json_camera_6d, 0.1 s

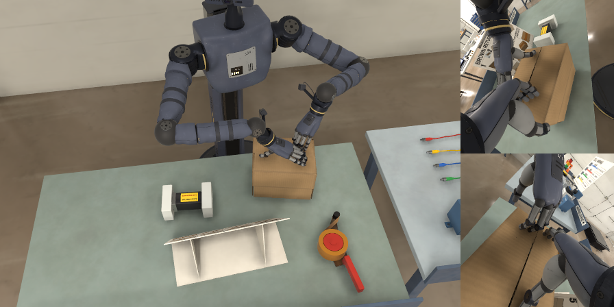R 205 24 1633, 5 62 78, 99 7 -12, 96, tips 17 -36 107, 22 128 108, 4 130 109, -12 130 105, -30 124 84. L 296 -62 1667, 15 53 83, 72 -64 27, 66, tips 15 -7 124, 21 -86 125, 4 -89 125, -13 -87 122, -27 -89 109. Base. Camera 2273, -4 -62 -79
{"right": {"position": [0.205, 0.024, 1.633], "rotation": [0.128, -0.779, 0.613, 0.991, 0.069, -0.118], "gripper": 0.096, "thumb": [0.017, -0.036, 0.107], "index": [0.022, 0.128, 0.108], "middle": [0.004, 0.130, 0.109], "ring": [-0.012, 0.130, 0.105], "little": [-0.030, 0.124, 0.084]}, "left": {"position": [0.296, -0.062, 1.667], "rotation": [-0.677, -0.557, 0.482, 0.720, -0.637, 0.275], "gripper": 0.066, "thumb": [0.015, -0.007, 0.124], "index": [0.021, -0.086, 0.125], "middle": [0.004, -0.089, 0.125], "ring": [-0.013, -0.087, 0.122], "little": [-0.027, -0.089, 0.109]}, "base": [0.000, 0.000, 0.000]}

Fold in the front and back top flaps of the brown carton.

{"right": {"position": [0.205, 0.021, 1.623], "rotation": [0.128, -0.781, 0.611, 0.991, 0.076, -0.110], "gripper": 0.096, "thumb": [0.015, -0.029, 0.113], "index": [0.021, 0.121, 0.115], "middle": [0.004, 0.122, 0.116], "ring": [-0.012, 0.123, 0.111], "little": [-0.029, 0.117, 0.092]}, "left": {"position": [0.298, -0.067, 1.665], "rotation": [-0.678, -0.560, 0.476, 0.715, -0.653, 0.251], "gripper": 0.056, "thumb": [0.015, -0.015, 0.124], "index": [0.021, -0.079, 0.126], "middle": [0.004, -0.081, 0.126], "ring": [-0.013, -0.079, 0.122], "little": [-0.027, -0.083, 0.109]}, "base": [0.000, 0.000, 0.000]}
